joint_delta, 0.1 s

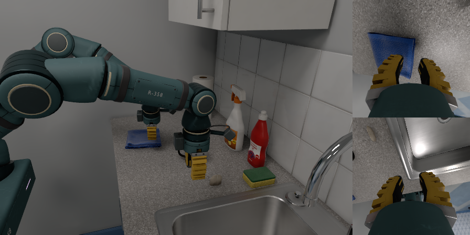R joints -6 47 -4 63 -18 71 15, 680 -188 167, 0 0 -100, -11 -99 0, 35. L joints -8 46 -7 84 -36 55 12, 640 206 85, 6 24 -97, -22 -94 -24, 34. Torso joints 135. Camera 474 -700 561, 26 88 -41, 96 -28 1

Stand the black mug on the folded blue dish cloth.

R500500500500500500500499 L484493506484509531501498
